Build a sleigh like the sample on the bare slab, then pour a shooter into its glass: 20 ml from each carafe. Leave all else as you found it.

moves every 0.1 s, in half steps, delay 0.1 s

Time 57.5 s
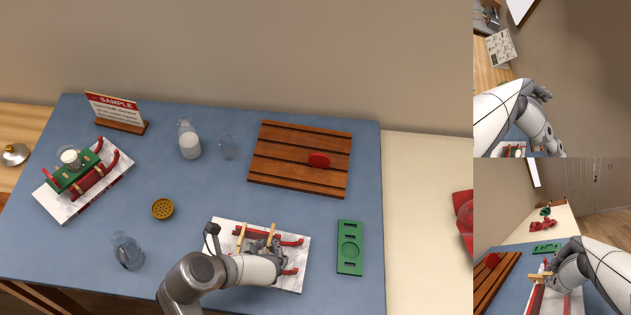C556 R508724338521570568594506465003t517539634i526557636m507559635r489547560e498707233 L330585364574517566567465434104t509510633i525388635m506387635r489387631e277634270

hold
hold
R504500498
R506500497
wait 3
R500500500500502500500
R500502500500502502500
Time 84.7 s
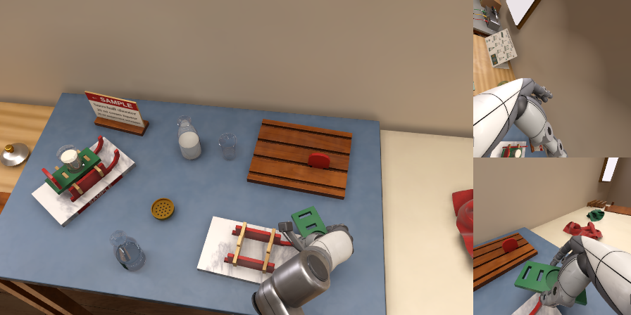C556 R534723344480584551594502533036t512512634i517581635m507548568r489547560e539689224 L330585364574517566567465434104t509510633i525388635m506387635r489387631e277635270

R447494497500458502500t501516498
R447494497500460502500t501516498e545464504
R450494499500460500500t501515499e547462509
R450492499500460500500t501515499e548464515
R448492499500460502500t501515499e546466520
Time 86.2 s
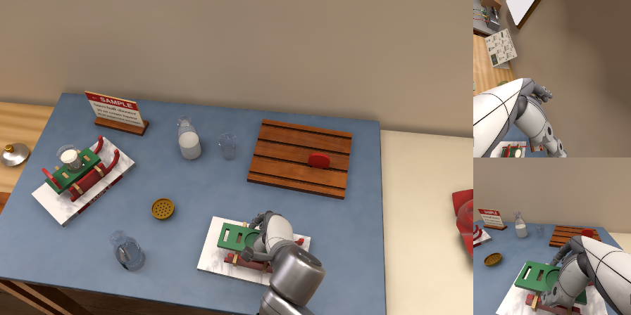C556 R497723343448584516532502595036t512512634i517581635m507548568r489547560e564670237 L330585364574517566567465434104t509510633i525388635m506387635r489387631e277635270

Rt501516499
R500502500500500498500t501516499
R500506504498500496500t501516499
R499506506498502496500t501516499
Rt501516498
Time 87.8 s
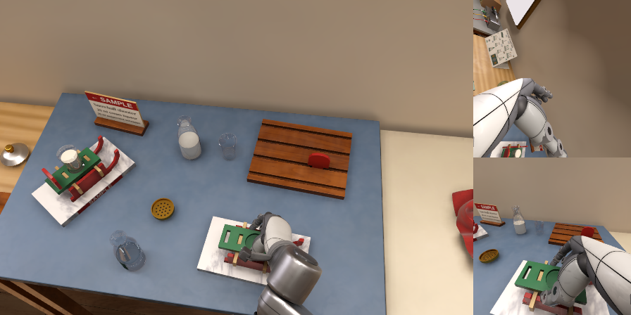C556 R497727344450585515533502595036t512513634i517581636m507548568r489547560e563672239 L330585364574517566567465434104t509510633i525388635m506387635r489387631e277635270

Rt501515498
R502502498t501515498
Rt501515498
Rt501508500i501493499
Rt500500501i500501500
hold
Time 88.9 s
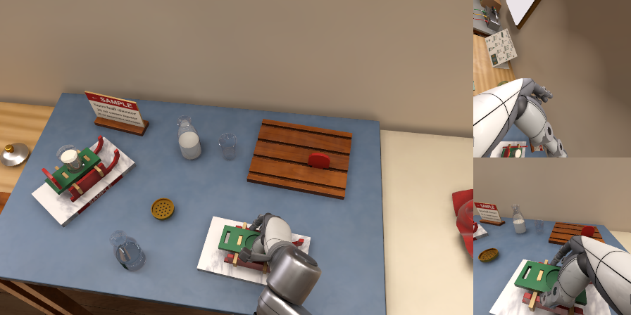C556 R497728344450585515533503594040t512510634i517583635m507548568r489547560e562673239 L330585364574517566567465434104t509510633i525388635m506387635r489387631e277635270

Rt499492499i500514499m500498508
Rt499497499i499512499m500498508r500499506
R504488500t500502500i499502500m500500507r500499506
R506470503t501504500i500497500r500499505
R520458518t501504501i500495501m500501503r500499504
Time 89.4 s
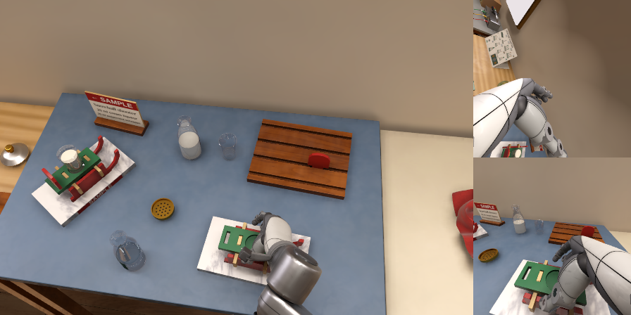C556 R497728344450585515533503594052t511503633i516598635m507546577r489545567e562672239 L330585364574517566567465434104t509510633i525388635m506387635r489387631e277635270

R536458539500498498500t500504500r500499502
R550466555
R556478563502498498500
R554488555502498498500e529458547
R542494540
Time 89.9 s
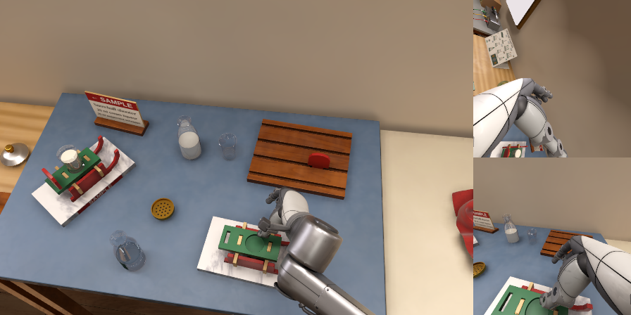C556 R508719356451586514531502595045t512509634i516593636m507547580r489543571e571663249 L330585364574517566567465434104t509510633i525388635m506387635r489387631e277635270

R527496526
hold
hold
hold
hold
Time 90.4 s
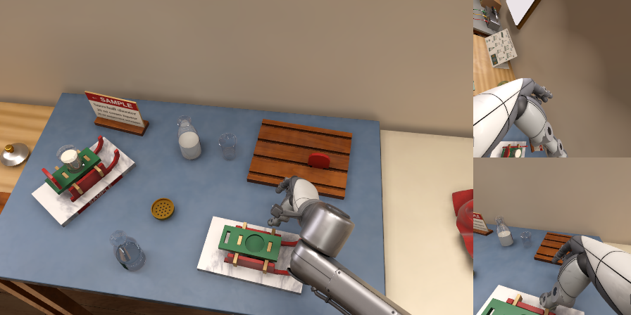C556 R513719361451586514531502595045t512509634i516593636m507547580r489543571e574658254 L330585364574517566567465434104t509510633i525388635m506387635r489387631e277635270

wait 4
Rt500499500i501501500m500500501
Rt499495501i502506501m499501513
Rt498489501i505511501m498514536
Rt498485500i506516499m499546551
Rt498486498i507511499m501560541
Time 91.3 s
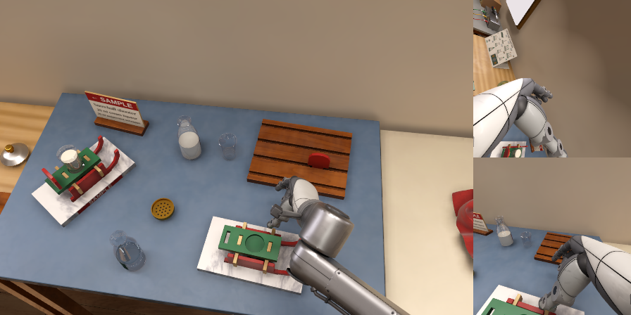C556 R513719361451586514531502595060t510501635i519602637m506552605r489543571e573658254 L330585364574517566567465434104t509510633i525388635m506387635r489387631e277635270

Ri505508498m502546518
Rm502527502
Rm501511500
hold
R502498500t501505501i500503499m500496500
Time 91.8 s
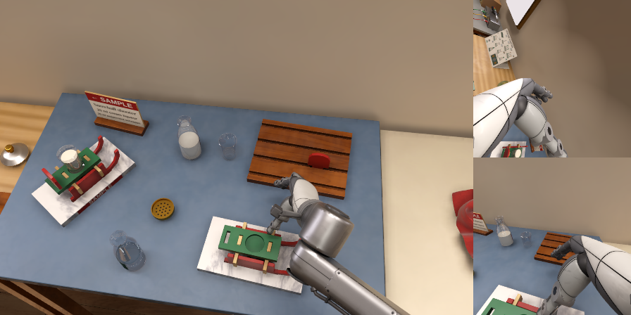C556 R513719361451586514531502595103t509490633i525608636m507611635r489543571e573658254 L330585364574517566567465434104t509510633i525388635m506387635r489387631e277635270

R515496515500498500500t501509501i500499499m500490500
R532494535500498498500t502511501i500496499m500488500
R550494555502498498500t502511500i501494499m500489500
R561492568502496498500t502510500m500490500
R570492576502496498500t502511500i501495499m500489500
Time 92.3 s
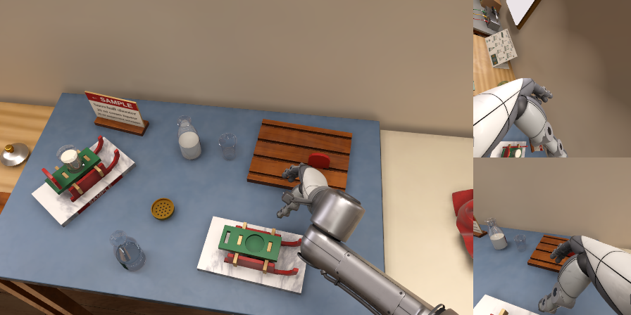C556 R520718370452586514529501596081t511503634i525602636m507598635r489543571e575654260 L330585364574517566567465434104t509510633i525388635m506387635r489387631e277635270

R572494577502498496500t502511500i500493500m500489500
R570502576502498496500t502511500i500490500m500489500
R568510574502498496500t502510500i500489500m500489500
R566518574502498496500t502509500i500489500m500489500
R561524568502498496500t501509500i500489500m500489500
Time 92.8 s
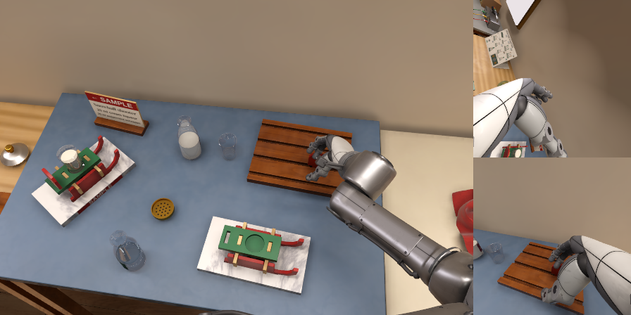C556 R538719390453587513526500597050t513519634i526589636m507581635r489543571e578644277 L330585364574517566567465434104t509510633i525388635m506387635r489387631e277634270

R550520555502498496500t501508500i500489500m500495500
R536516539t500501500i500489500m500496500
R518508518t500502500i500494500
Rt500502500i500495500m500499500
R500498496i499499499m500498499
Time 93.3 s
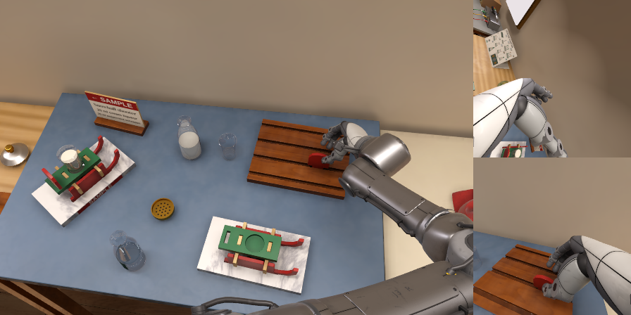C556 R547724401454588513525499597032t514525634i526575636m507573635r489543571e575640291 L330585364574517566567465434104t509510633i525388635m506387635r489387631e277634270

Rt500499500i500498500m499500500
R500502498t500502500i500498500m500499500
R500518500t501504500i500496500m500496500
R498536500t501504500i500495500
R500542498t501504500i500495500m500495500
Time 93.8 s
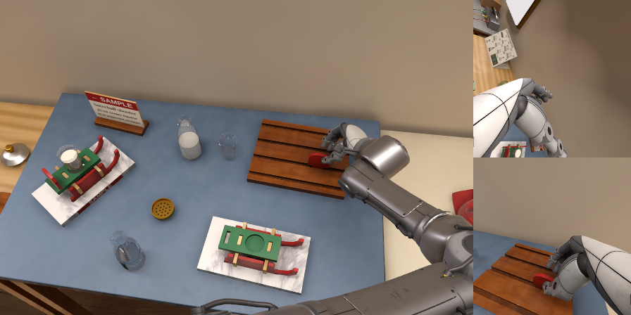C556 R548727401455588513525499597024t515530634i526570635m507570635r489543571e575642291 L330585364574517566567465434104t509510633i525388635m506387635r489387631e277635270

R500538498t501503500i500495500m500496500
R500522498t500503500i500495500m500496500
Rt500503500i500495500m500495500
R500498496t501503500i500495500m500495500
R500498496t501504500i500495500m500495500
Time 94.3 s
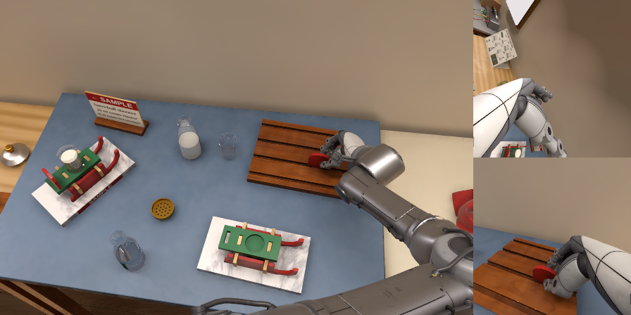C556 R548733401455588513525499597013t516534634i526563636m507563635r489543571e572647293 L330585364574517566567465434104t509510633i525388635m506387635r489387631e277635270

Ri500495500m500495500
Rt501504500i500495500m500495500
Rt500499500m500497500
Rt500505499i499498499m500499499r500500499
Rt501507498i499498498m500499498r500500497
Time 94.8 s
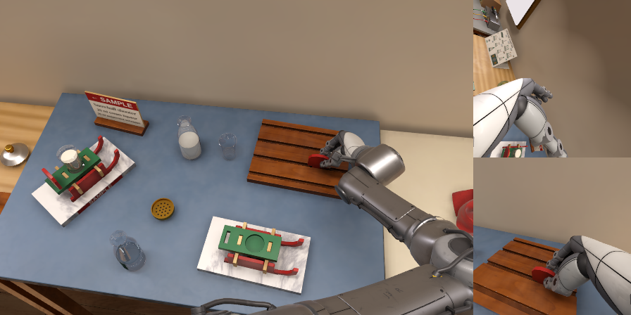C556 R548733401455588513525499597006t516535634i526557636m507558636r489543571e572647293 L330585364574517566567465434104t509510633i525388635m506387635r489387631e277635270

R500496498t501510498i499497499m500497499
R498476496t501508498r500500497
R493454493502496500500i499495499m499496499r500500497e514462501
R478450482500484500500t500506498r500500497e517436510
R463460471500474500500r500500497e514418523
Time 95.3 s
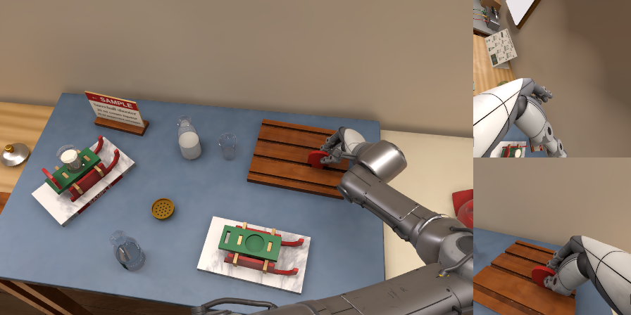C556 R547729401455588513524498597004t516538634i526558636m507558636r489543567e574644292 L330585364574517566567465434104t509510633i525388635m506387635r489387631e277635270

R459474468500472500500e507420531
R465482469500474500500t501507498r500501498
R465484471498476500500
R465482471498476500500
R463480467500474500500t500507498r500501499
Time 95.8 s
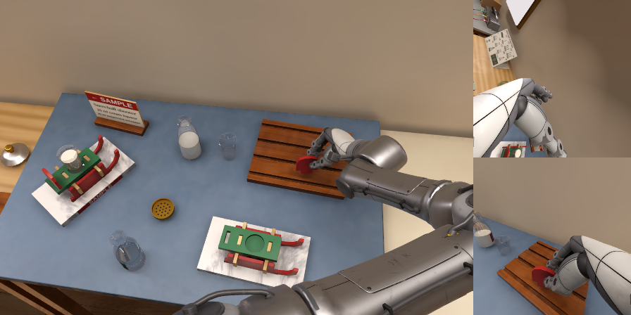C556 R538723394454589503502498600004t516537634i526558636m506558636r489544564e575625299 L330585364574517566567465434104t509510633i525388635m506387635r489387631e277635270

R460478466500472500500
R452480459498468500500
R448476457498462500500
R443478455498460500500
R441478456498460500500
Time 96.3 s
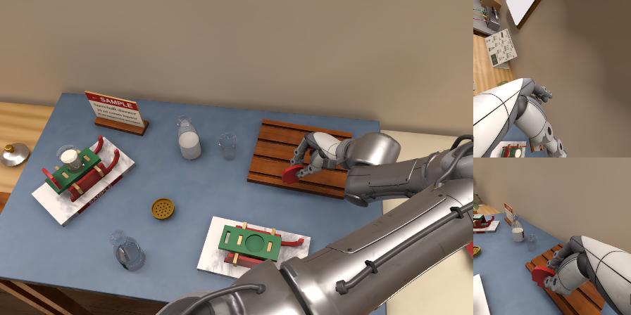C556 R526717384456589489472498596004t516537634i526558636m506558636r489545563e571608309 L330585364574517566567465434104t509510633i525388635m506387635r489387631e277635270

R441482456498460500500
R443486455498460500500e486488521
R443490455498460502500e490502517
R443492455498460502500t500507498e490506517
R442494458498460502500t500507498e486512523
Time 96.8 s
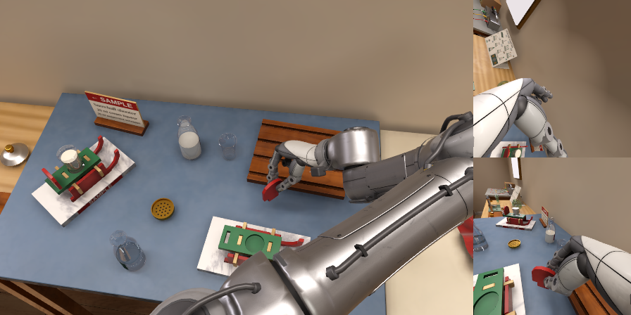C556 R512713372462589474441499581004t516537634i526558636m506558636r489545563e568603314 L330585364574517566567465434104t509510633i525388635m506387635r489387631e277634270

R442496457498460500500t500507498e484512526
R442496458500460500500t500507498e483508528
R441496456500460500500t500507498e481510528
R441494456498460502500t500507498e477510532
R441496456498462500500t500507498e473506537
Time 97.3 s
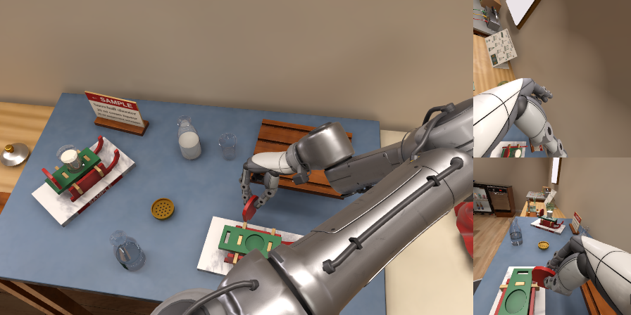C556 R498713361474589462417500556004t516537634i526558636m506558636r489545563e565605319 L330586364574517566567465434104t509510633i525388635m506387635r489387631e277635270

R444494457498462500500t500507498e468504541
R446498459500462500500t500507498e473512535
R457504468500470500500t500507498
R472512477498480502500t500507498
R486512485498490502500t499507498
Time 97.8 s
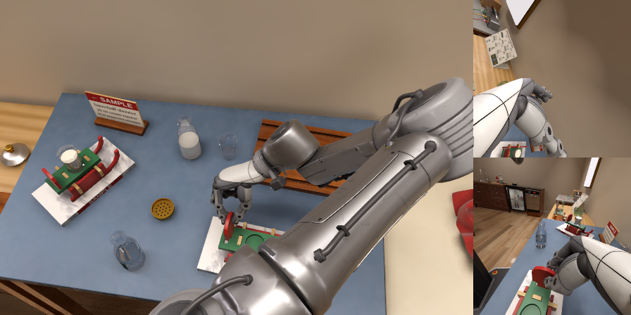C556 R485713351487589456404500528004t516537634i526558636m506558636r489545563e559606327 L330585364574517566567465434104t509510633i525388635m506387635r489387631e277634270

R495504494t499507498
R500498498t499507498
Rt499507498
Rt499507498
R500504500500504502500t499507498
R498508502501506506500t499507498
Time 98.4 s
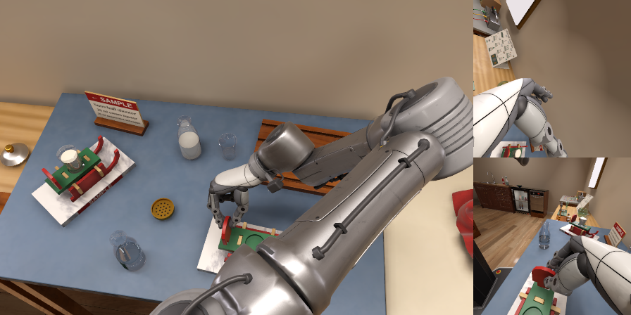C556 R484714350488588455403500525004t516537634i526558636m506558636r489545563e558608328 L330585364574517566567465434104t509510633i525388635m506387635r489387631e277635270

R500506500503506506500t499507498
R502502498t499507498
Rt499507498
Rt499507498
Rt499507498
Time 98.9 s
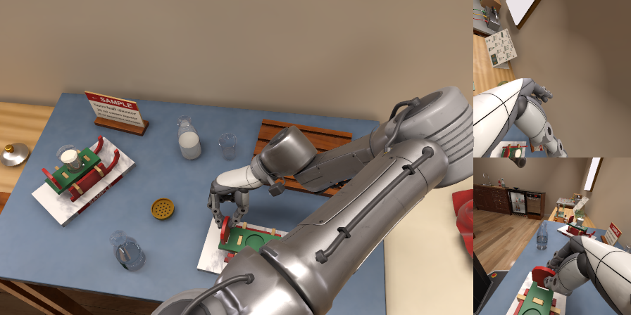C556 R484715350484588456404497529004t516537634i526558636m506558636r489545563e559610327 L330585364574517566567465434104t509510633i525388635m506387635r489387631e277635270

R500502498t499507498
R502504496t499507498
Rt499507498
Rt499507498
Rt499507498
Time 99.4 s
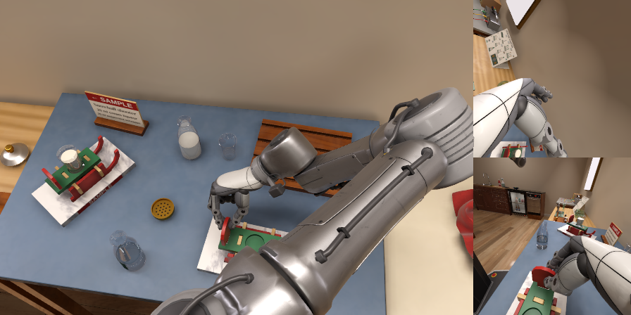C556 R484716350484588456404497529004t516537634i526558636m506558636r489545563e559611327 L330585364574517566567465434104t509510633i525388635m506387635r489387631e277635270

Rt499506498
Rt499506498
R500498498498500502500t499507498
R500500500t499507498
R500506500t499507498
R500510498t499507498
R502516496t499507498
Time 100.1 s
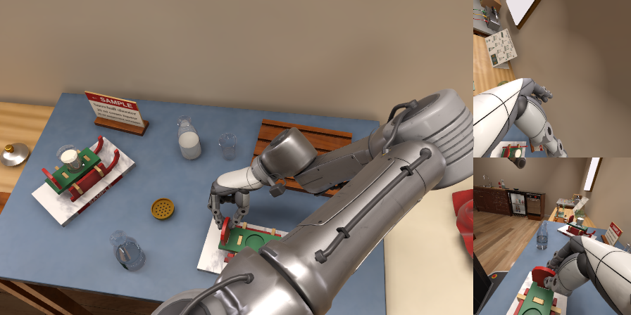C556 R484717350483588455404496529004t516537634i526557636m506558636r489545563e559612327 L330585364574517566567465434104t509510633i525388635m506387635r489387631e277635270

R502518498t498507498
R502514498t498507498
Rt498507498
Rt498507498
R500498498t498507498
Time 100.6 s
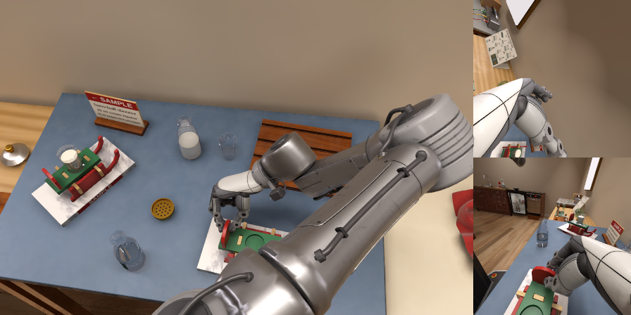C556 R484720350483588455404496529004t516537634i526557636m506558636r489545563e558615328 L330585364574517566567465434104t509510633i525388635m506387635r489387631e277635270

Rt498506498
Rt499503499i500498499m500498499
Rt500499500i500501500m500501500
hold
Rm500501500
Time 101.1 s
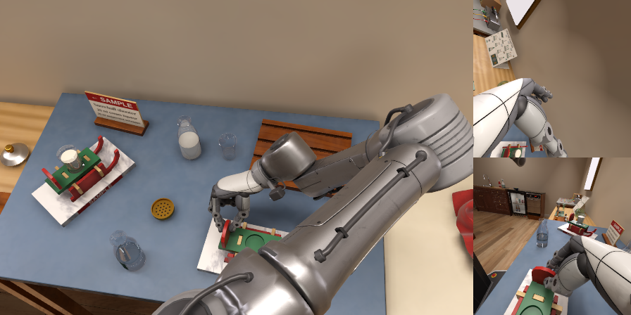C556 R484720350483588456404496529006t516536634i526558636m506558636r489545563e558615328 L330585364574517566567465434104t509510633i525388635m506387635r489387631e277635270

Rt500499500i500501500m500501500
Rt500498500i500502500m500502500
Rt499494500i500506500m500506500r500500501
Rt499492500i500512500m500511500r500499504
Rt498490500i500514500m500513500r500499506
Rt498490500i500513500m500513500r500499506
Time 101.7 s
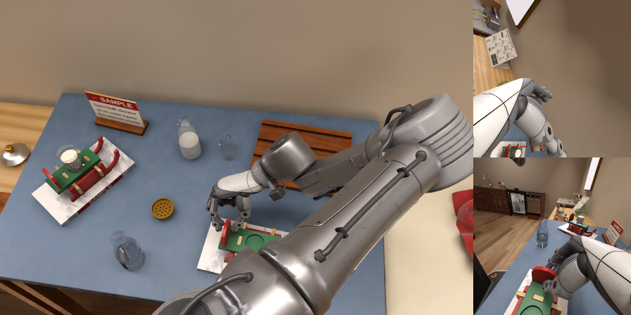C556 R484720350483588456404496529022t515529634i526567636m506567636r489544565e558615328 L330585364574517566567465434104t509510633i525388635m506387635r489387631e277635270

Rt498489500i500512500m500512500r500499504
Rt498489500i500511500m500511500r500499503
Rt498489500i500511500m500511500r500500502
Rt498489500i500511500m500511500
Rt499491500i500509500m500509500
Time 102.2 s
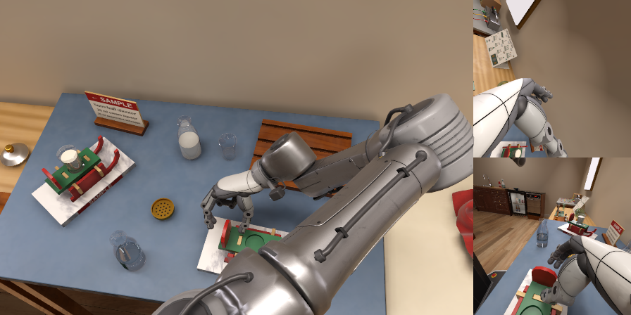C556 R484720350483588456404496529056t512513634i526585636m506586636r489543571e558615328 L330585364574517566567465434104t509510633i525388635m506387635r489387631e277635270

Rt499496500
hold
Rt500502500
R502484500500502500500
R502460504500504500500
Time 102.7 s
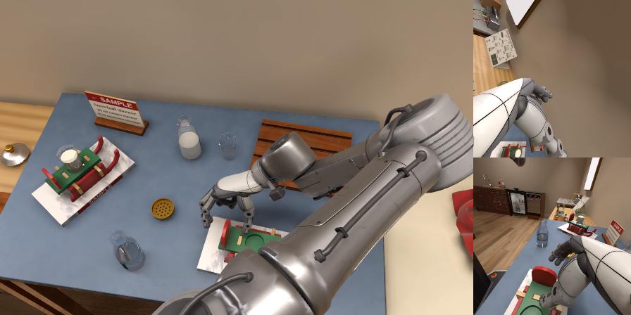C556 R484720350483588455404496529069t512508634i526593636m506593636r489544571e558615328 L330585364574517566567465434104t509510633i525388635m506387635r489387631e277635270

R504450524498512502500
R509458549493524507500
R515476569491532509500
R515492575491534509500
R516504577491534511500
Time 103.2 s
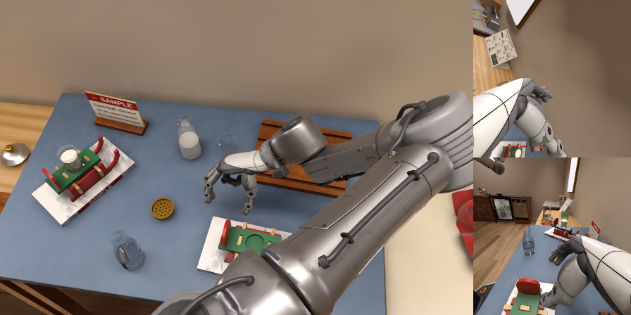C556 R485711361471585456411494546068t512509634i526593636m506593636r489544571e560611325 L330585364574517566567465434104t509510633i525388635m506387635r489387631e277635270

R516510577491536511500
R515512575491538509500
R513512573491538509500
R513516573491536509500
R515520575491536509500
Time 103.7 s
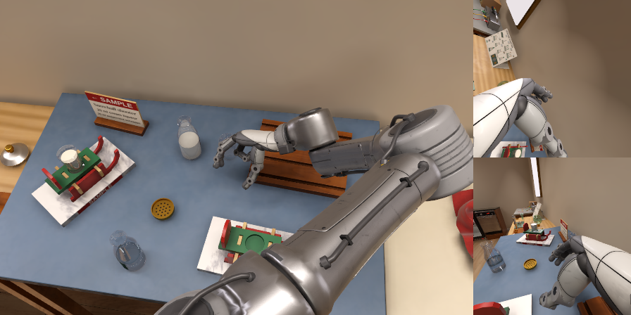C556 R488713380452578460429492570068t512509634i526593636m506593636r489544571e559619327 L330585364574517566567465434104t509510633i525388635m506387635r489387631e277635270

R513522575491536509500
R513524575491536509500
R513526573493538509500e474542519
R511524573493538509500e472542517
R511528571491536507500
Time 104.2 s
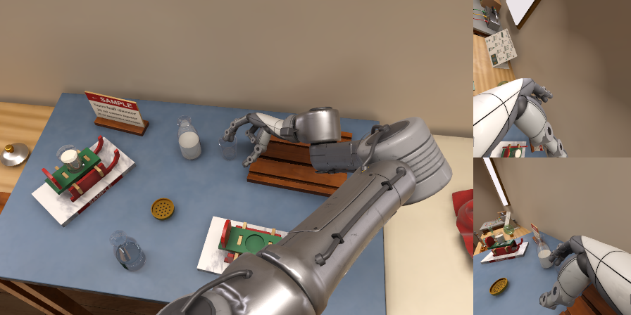C556 R491718402433569472458495590068t512509634i526593636m506593636r489544571e554629330 L330585364574517566567465434104t509510633i525388635m506387635r489387631e277634270

R513532571491536507500
R510538557493530507500
R506544538496522504500
R502536520500512502500
R501518506500506500500
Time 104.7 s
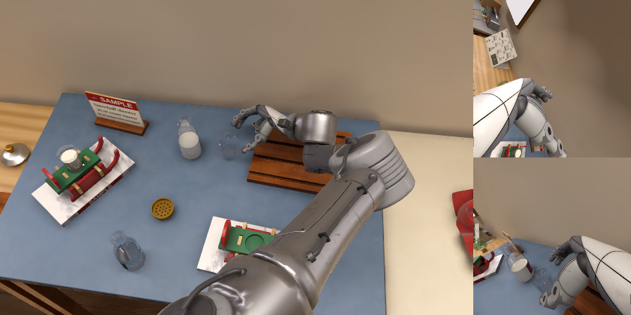C556 R493727418424563485481500598068t512509634i526593636m506593636r489544571e546641334 L330585364574517566567465434104t509510633i525388635m506387635r489387631e277634270

hold
hold
R500500496t500499500i500502500m500499500
R489512495t500502500i500499500m500496500
R477526494t501503500i500497500m500495500
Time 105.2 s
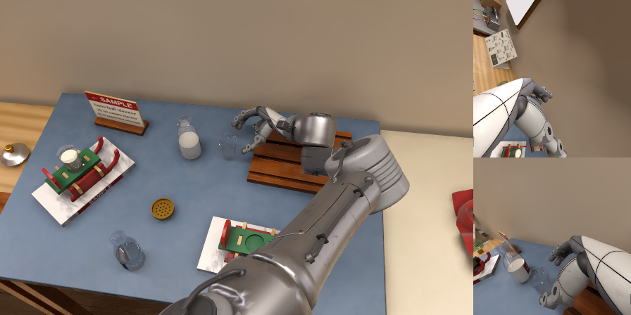C556 R493729418424563486482500598068t512508634i526593636m506592636r489544571e544644334 L330585364574517566567465434104t509510633i525388635m506387635r489387631e277634270

R471532493i500497500m500495500
R473532493t501503500i500497500m500495500
R473528493t501504500i500497500m500495500
R477526492i500496500m500494500
R485514493t501504500i500496500m500494500
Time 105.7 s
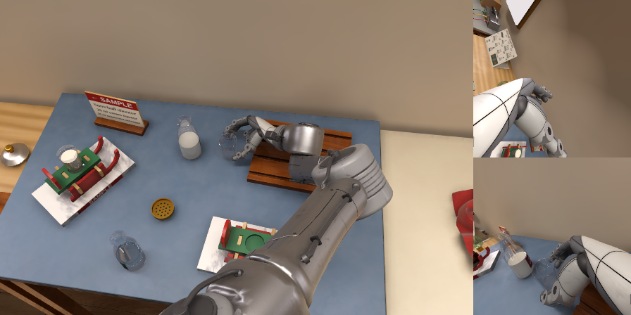C556 R486737417424563486482500598057t512513634i526589636m506584636r489544571e540650334 L330585364574517566567465434104t509510633i525388635m506387635r489387631e277634270

R496504496t501504500i500496500m500494500
Rt501504500i500495500m500494500
Rt501504500i500494500m501494500
Rt501504500i500494500m500494500
Rt500501500i500493500m500499500
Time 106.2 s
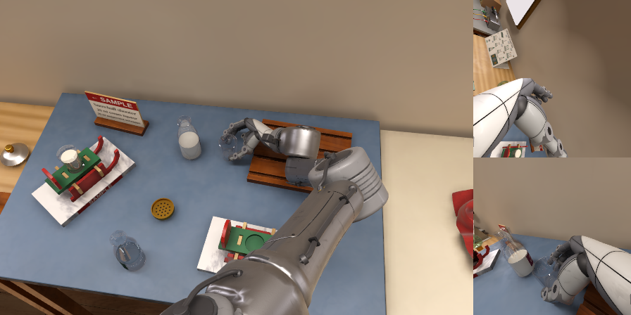C556 R485739417424563486482500598045t513518634i526582636m507576636r489544571e539652334 L330585364574517566567465434104t509510633i525388635m506387635r489387631e277634270

Rt500500499i500493499m500500499
R502494496i500493500
R501476494i500496500
R503456488t501507500i500498499m500497499r500500499
R508450461t501512500i499497499m500495499r500500497
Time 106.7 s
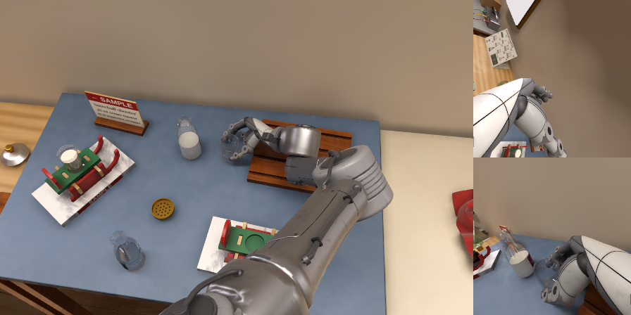C556 R485736417424563486482500598042t513517634i526574636m507576635r489544571e540650333 L330585364574517566567465434104t509510633i525388635m506387635r489387631e277635270

R515454430t501515498i499495498m500494498
R521458409t501513498r500500497
R523458403t501513498i499492498m500493498r500500497
R520460402t501513498r500500497
R520462402t501513498r500500497
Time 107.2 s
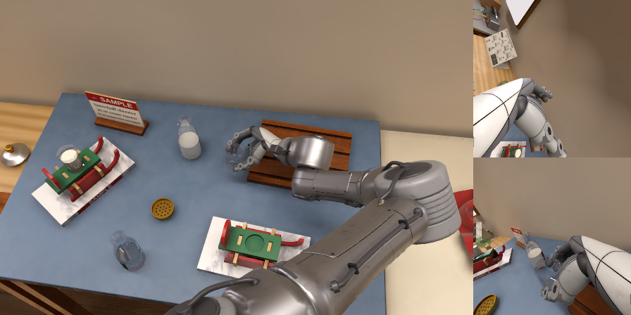C556 R489726400424564487483500598039t514520634i526575635m507574635r489544568e559640320 L330585364574517565566465434104t509510633i525388635m506387635r489387631e277635269

R520466400t501513498r500500497
R520468398t501513498r500501497
R520474396t501513498r500501497
R522478393t501513498
R522484393t501513498r500501498
